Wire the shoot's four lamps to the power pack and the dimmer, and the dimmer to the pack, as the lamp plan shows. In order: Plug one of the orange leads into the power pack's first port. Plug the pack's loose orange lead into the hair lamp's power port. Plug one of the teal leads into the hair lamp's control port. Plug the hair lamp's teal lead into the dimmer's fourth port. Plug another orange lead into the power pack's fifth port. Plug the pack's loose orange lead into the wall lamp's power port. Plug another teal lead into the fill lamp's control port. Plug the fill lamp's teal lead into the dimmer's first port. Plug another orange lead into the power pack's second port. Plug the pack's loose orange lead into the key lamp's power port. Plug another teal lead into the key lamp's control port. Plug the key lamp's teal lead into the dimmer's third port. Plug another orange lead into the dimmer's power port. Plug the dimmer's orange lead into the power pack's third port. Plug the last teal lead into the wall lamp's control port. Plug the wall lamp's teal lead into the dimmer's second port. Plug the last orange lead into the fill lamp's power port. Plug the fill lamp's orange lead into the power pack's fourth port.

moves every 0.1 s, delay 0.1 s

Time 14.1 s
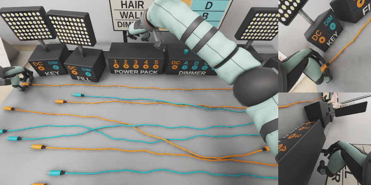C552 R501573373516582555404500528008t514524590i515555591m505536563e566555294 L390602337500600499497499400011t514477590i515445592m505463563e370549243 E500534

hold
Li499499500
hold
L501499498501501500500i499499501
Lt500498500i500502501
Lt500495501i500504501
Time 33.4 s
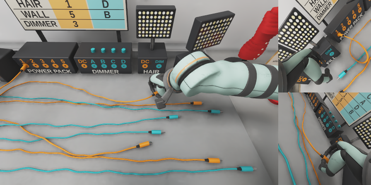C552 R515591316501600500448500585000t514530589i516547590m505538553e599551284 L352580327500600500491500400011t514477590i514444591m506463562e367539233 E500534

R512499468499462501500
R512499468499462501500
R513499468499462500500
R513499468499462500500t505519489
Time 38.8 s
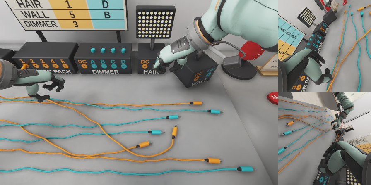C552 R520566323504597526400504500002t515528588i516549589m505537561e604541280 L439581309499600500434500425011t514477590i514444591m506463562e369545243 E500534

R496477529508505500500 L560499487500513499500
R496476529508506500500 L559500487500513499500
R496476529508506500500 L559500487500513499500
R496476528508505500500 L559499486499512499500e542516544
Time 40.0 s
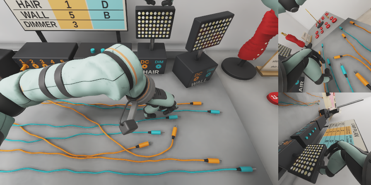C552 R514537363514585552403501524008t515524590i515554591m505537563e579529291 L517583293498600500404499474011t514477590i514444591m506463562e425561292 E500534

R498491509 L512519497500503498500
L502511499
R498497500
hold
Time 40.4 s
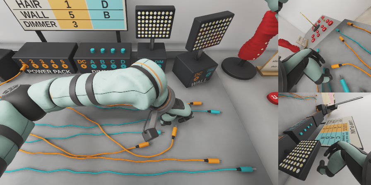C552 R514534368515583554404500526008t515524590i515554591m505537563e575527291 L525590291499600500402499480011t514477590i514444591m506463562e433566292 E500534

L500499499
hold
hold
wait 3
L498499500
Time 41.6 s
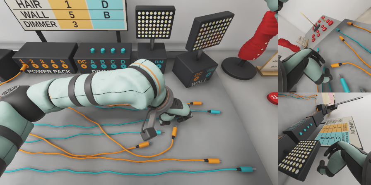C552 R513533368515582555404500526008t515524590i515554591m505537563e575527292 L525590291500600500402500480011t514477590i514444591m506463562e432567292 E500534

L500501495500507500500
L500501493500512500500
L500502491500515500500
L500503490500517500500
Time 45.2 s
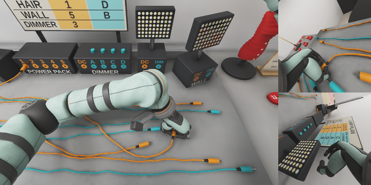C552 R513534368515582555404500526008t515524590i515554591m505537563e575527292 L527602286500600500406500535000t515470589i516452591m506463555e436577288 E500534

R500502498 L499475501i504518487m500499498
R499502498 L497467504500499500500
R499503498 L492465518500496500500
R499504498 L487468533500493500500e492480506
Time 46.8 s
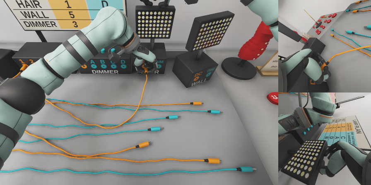C552 R513541368516582556404500527008t514525590i515554591m505537563e577531292 L506588340500600501400500497000t515470589i516452591m506462553e432562293 E500534

R500504499i500501501 L499509506
R500505499 L499504507
Rt501500501
L500499501
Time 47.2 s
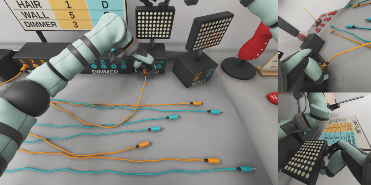C552 R513541368515582556404500527008t514525590i515554591m505537563e577532292 L506592344500600501400500497000t515470589i516452591m506462553e434564293 E500534

Rt501499502
Ri499501502
hold
Rt502499502 L500498501
Ri499501503 L500498504
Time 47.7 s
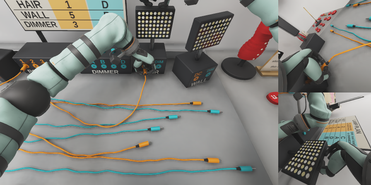C552 R513541368515582556404500527007t514525590i515554591m505537563e577532292 L506592344499600501400500497000t515470589i516452591m506462553e434564293 E500534

Rt502498502 L500498505500501499500
Ri500501502 L499498504500502499500
Rt503498501 L499499504
L499499505
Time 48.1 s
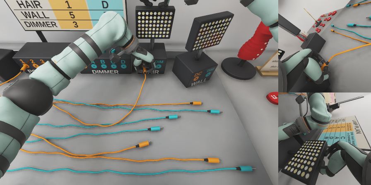C552 R513541368515582556404500527007t514525591i515554592m505537563e577532292 L506592346500600501400500498001t515470589i516452591m506462553e436563294 E500534

L499499505
Rt503498501 L499499506
L499499507
Rt503498501 L498499507
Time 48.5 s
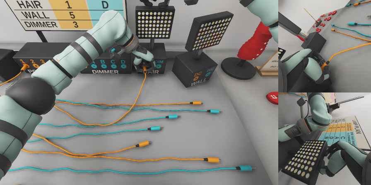C552 R513541368515582556404500527008t514525591i515554592m505537563e577532293 L506592348501600501400501499001t517470589i516452590m506462553e438562294 E500534

L497500508
Rt503498501 L497500509
hold
hold
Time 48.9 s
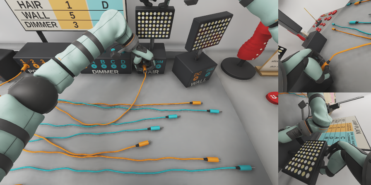C552 R513541368515582556404500527008t515525590i514555592m505537563e577532293 L506592350501600501400501499001t519470589i516452591m506462553e440561295 E500534

R500500500t502496501i499503501 L499499501500500500500t499485492i503514491
R500496499500500500500t502495501 L500498498t500495498i501505498
R500495499 L500498498t500501500i501500500
Ri500500499 Lt500501500i500499500
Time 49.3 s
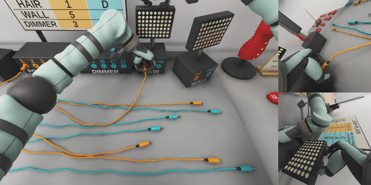C552 R514540367515582555404500527013t516521591i514557593m505537563e577531292 L506592348501600502400501499002t518471590i516452591m506462553e439562294 E500534

Rt498501500 Lt500501499i500499499
Rt498502499 Lt500502499i499498499
Lt500503500i500497500
Lt500503500
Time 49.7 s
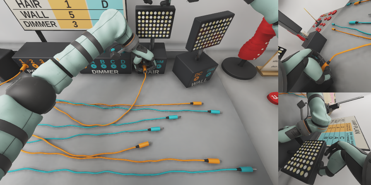C552 R514540367515582556404500527013t515521591i514557592m505537563e578531291 L506592348500600502400500499006t519474589i516450590m506462553e439562293 E500534

Lt500501500
L499497498t500499500
R500498498 L499490495
L499481490
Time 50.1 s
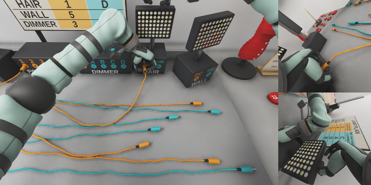C552 R514540367515582556404500527012t515522590i514557592m505537563e578531291 L506591348500600501400500499008t519475589i516448591m506462553e438561293 E500534

R499497498 L499475479t499500500i499499500m500501503
R499497498 L494473469500498500500t498500501m500500505
R499496498 L475479469500493500500t497501501i499498501m500500505
R500496498 L455488477499488500500m500500505
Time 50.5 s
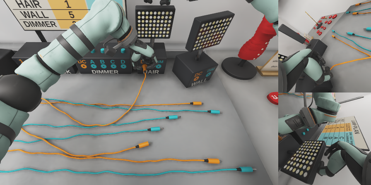C552 R513539367515582556404500527012t515522590i514557592m505537563e578530291 L504581338500600503400500496008t517475590i515447591m506463556e431559293 E500534

R499497498 L445495486498486499500t498500500m500501504
R499497498 L441499492498485500500m500501504
R500496498 L440500495499484500500t499500500
R501496498t500502500i501498500 L440500495499484500500t500502500i500499500
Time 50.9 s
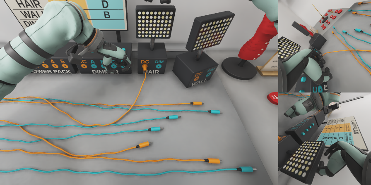C552 R514538366516582556404500527012t515522590i514557592m505537563e578530291 L480579333500600502403501474008t515475590i515446592m506464562e407560285 E500534

R501496497t500502499i501497498 L440500495499484500500t500502500
R500496497t500509497i501491496m500500498 L440500495499484500500
R500496498t500501500i500499500m499500500 L440500495499484501500
R501496499t500506498i501494498m500500499 L440501495499484501500
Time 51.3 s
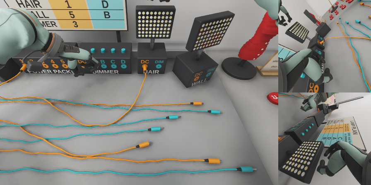C552 R514537366515582556404500527004t515527589i515551589m505537562e578529291 L453580331501600502413502451010t515477590i515445592m506464562e387558271 E500534

R501496498t500497502i500503502m500500501 L441501495499484500500
R501496498i499503501 L442500495499483500500e478491466
R501495498i499504502 L442499495499483501500e482490468
R501495498 L441500495500484501500
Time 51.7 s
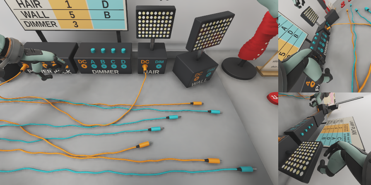C552 R514536366516582556404500527007t515525590i515553591m505537562e578529291 L427581330501600501428501431010t515477590i515445592m506464562e375554254 E500534

R501495499 L441500495500484501500
R501495499 L442499494499484501500
R501496499 L442499494499484501500
R501496500 L443500495500484500500
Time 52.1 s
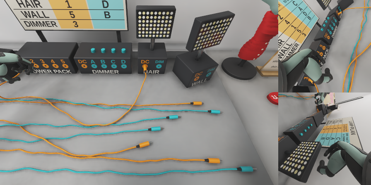C552 R514534366516582556404500527008t515524591i515554592m505537562e577528291 L401581328500600500447501415010t515477590i515445592m506464562e369546240 E500534

L442500495500484501500
R501497501 L442500494500484501500
L442499493500484501500
R501498500 L442500493500484501500
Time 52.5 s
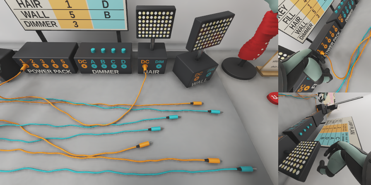C552 R514533367516582556404500527008t515524591i515554592m505537562e576527291 L375581326501600501469501405010t515477590i515445592m506464562e367538232 E500534

R501499501499499500500 L445504493500484501500
L450509494500485501500
R501499500500500500500 L468516495499490501500
L487519497
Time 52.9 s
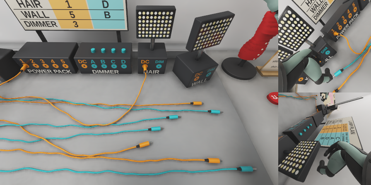C552 R513533368515582555403500526008t515524591i515554592m505537562e575527292 L352585325500600501491501400010t515477590i515445592m506464562e367539230 E500534

L497512498500499501500
hold
hold
hold
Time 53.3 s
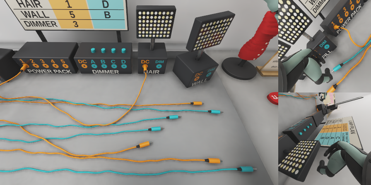C552 R514533368515582555404500526008t515524591i515554592m505537562e575527292 L349590324500600500493500400010t515477590i515445592m506464562e367543231 E500534

hold
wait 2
L502497497
R502499499 L503497497
hold
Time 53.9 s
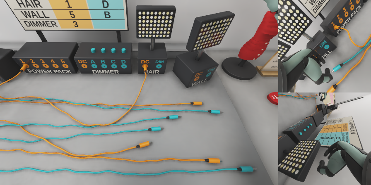C552 R514533368515582555404500526008t515524591i515554592m505537562e575527292 L350589324500600500493500400010t515477590i515445592m506464562e367542231 E500534

hold
hold
L504502497500503500500
L508506496500507500500
L511511496500509500500
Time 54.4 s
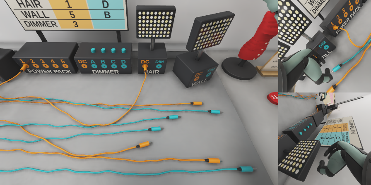C552 R514533368515582555404500526008t515524591i515554592m505537562e575527292 L351590324500600500491500400010t515477590i515445592m506464562e367543230 E500534

L512514496500510499500
L508516496500507499500
L504518497500503500500
L502515498
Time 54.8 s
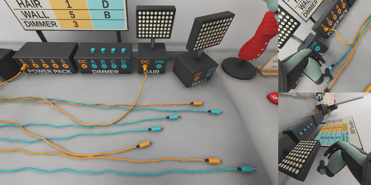C552 R514533368515582555404500526008t515524591i515554592m505537562e575527292 L354597323501600500478500402010t515477590i515445592m506464562e366548230 E500534

R502498498 L502509498
L501503498
L501500498
hold
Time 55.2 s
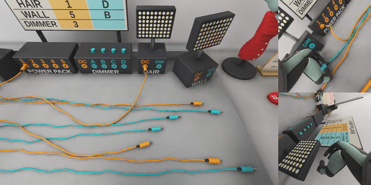C552 R514533368515582555404500526008t515524591i515554592m505537562e576527292 L355602323500600500477500403010t515477590i515445591m506464562e366551230 E500534

R500499499 Lt500498500i500502500
Lt500495500i500504500
hold
Li500504501
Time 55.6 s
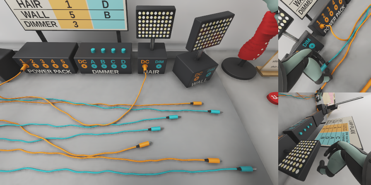C552 R514533368515582555404500526008t515524591i515554592m505537562e575527292 L355602323500600500477500403008t515476590i515447591m506464562e366551231 E500534

Li500504501
Lt500498500i500504501
Lt500498499i500503499
Lt501489494i502511494m500500498
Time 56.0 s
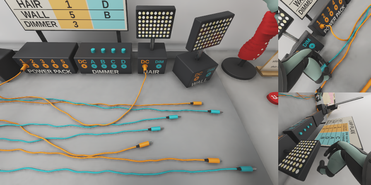C552 R514533368515582555404500526008t515524591i515554592m505537562e575527292 L355602323500600500477500403003t515473591i515451591m506464562e366551231 E500534

Lt503481489i504518488m500500497
Lt503479487i504519487
Lm500500497
hold
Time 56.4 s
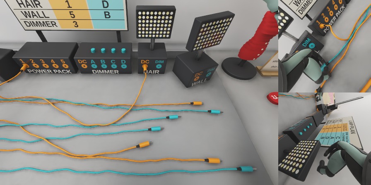C552 R514533368515582555404500526008t515524591i515554592m505537562e575527292 L355602323500600500477500403000t515471589i516453590m506463560e366551231 E500534

Lt503480488m500500497
Li504519487
hold
Lt503479487m500500497
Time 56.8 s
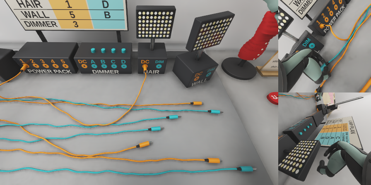C552 R514533368515582555404500526008t515524591i515554592m505537562e575527292 L355602323500600500477500403000t514471589i516453591m506463557e366551231 E500534

hold
L501498498
L501493498
L501485499i504520486m500499499
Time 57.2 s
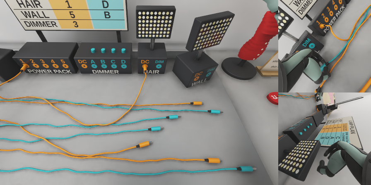C552 R514533368515582555404500526008t515524591i515554592m505537562e575527292 L355602323500600500477500403000t513471589i516453591m506463554e366551231 E500534

L503472498500501500500
L509462498501502500500
L525464499501505499500
L541471501501509499500e502483501
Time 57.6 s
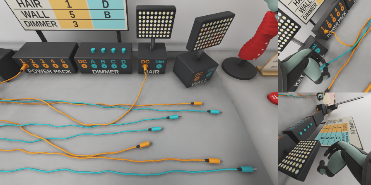C552 R514533368515582555404500526008t515524591i515554592m505537562e576527292 L357592323500600500476500403000t512470589i516453591m506462553e366545230 E500534

L552483503502512498500
L557493503502513497500
L558496503502513497500
L558497503502513497500
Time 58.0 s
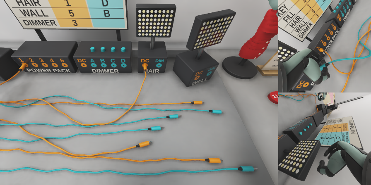C552 R514533367515582555404500526008t515524591i515554592m505537562e575527291 L377583325503600502460503408000t511470589i516453591m506462553e367539230 E500534

L559497503502514497500
L559497503502514497500
L559497504502513497500
L559497505502513497500
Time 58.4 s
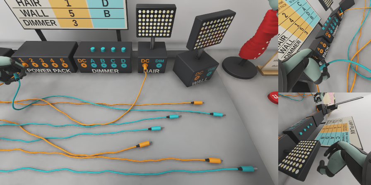C552 R514533367515582555404500526008t515524591i515554592m505537562e575527291 L403583327506600504443507418000t511470589i516453591m506462553e368545236 E500534

L559498504502514497500
L559497504502514497500
L560497504502513497500
L560497504502513497500
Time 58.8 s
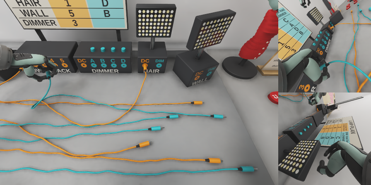C552 R514533367515582555404500526008t515524591i515554592m505537562e575527291 L428582329511599504428511432000t511470589i516453591m506462553e372554249 E500534

L559497504502513497500
L559497504502513497500
L559497504502513498500
L559497504502513498500
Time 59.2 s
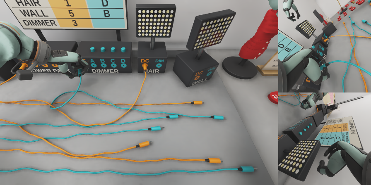C552 R514533367515582555404500526008t515524591i515554592m505537562e575527291 L454582331515599504416515447000t511470589i516453591m506462553e382561264 E500534

L559497505503513497500
L559497504503513497500
L559497504502513497500
L559497504502513497500
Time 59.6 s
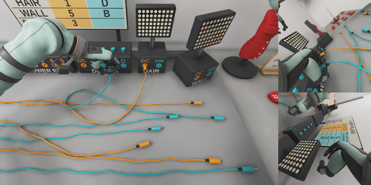C552 R514533367515582555404500526008t515524591i515554592m505537562e575527291 L480581333519598503408519466000t511470589i516453591m506462553e399565278 E500534

L558497504503513497500t507479487i504520485
L558497504503513498500
L557497503502513498500
L553498503502511497500
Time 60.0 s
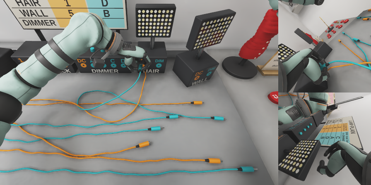C552 R514533367515582555404500526008t515524591i515554592m505537562e575527291 L505580335523597501404523486000t511470589i516453591m506462553e420566289 E500534

L542498502502509498500
L528498501502506499500
L514498500
L504498499501500499500
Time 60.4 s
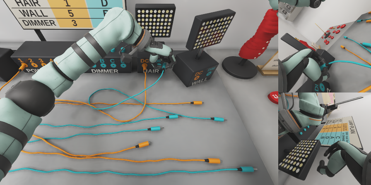C552 R514533367515582555404500526008t515524591i515554592m505537562e575527291 L523580337525597499403525500000t511470589i516453591m506462553e438564293 E500534

hold
hold
hold
hold
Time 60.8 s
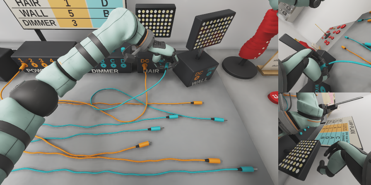C552 R514533367515582555404500526008t515524591i515554592m505537562e575527291 L525580337526597500403526500000t511470589i516453591m506462553e439564293 E500534

hold
R499498498 L498499499
R498498498
L499498499
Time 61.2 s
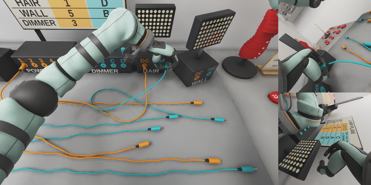C552 R514533367515582555404500526008t515524591i515554592m505537562e575527291 L524580337526597500403526500000t511470589i516453591m506462553e439564293 E500534

L499498499
hold
hold
R500503499 L498503491499499500500
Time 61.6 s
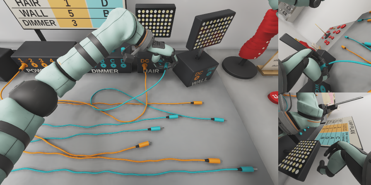C552 R513532367515582555404500526008t515524591i515554592m505537562e575527291 L524580337526597500403526500000t511470589i516453591m506462553e439564293 E500534

R500507499 L495508485498498500500
R500510498 L492513488497496500500
R499511498 L490516494496494500500
R500510499 L491516505496494500500
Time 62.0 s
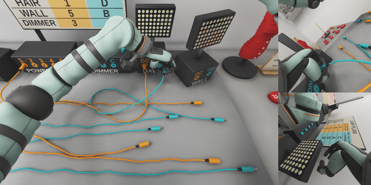C552 R513536367515582555404500526008t515524591i515554592m505537562e576529291 L522584333526597498403525496000t511470589i516453591m506462553e434568291 E500534

R500507498 L493513514497496500500
R500505498 L496508515498497500500
R500504499 L497504512t508479487
R500504499 L498500509
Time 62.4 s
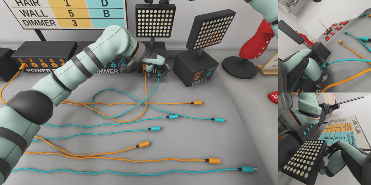C552 R513540367515582555404500526008t515524591i515554592m505537562e577531291 L519590338526596495404525488000t512470589i516453591m506462553e434570290 E500534

R500505499 L499499508
R500505499500500500500
L500499501500499500500
hold
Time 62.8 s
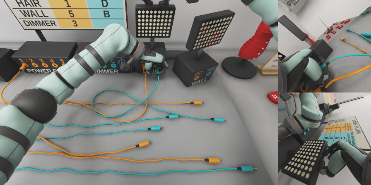C552 R513540367515582556404499527008t513525590i515554591m505537562e577532292 L519591342526596495404525488000t515471590i516453592m506462553e436570291 E500534

R499505500
Rt503500501
L501498501
Ri500500502 L503497503
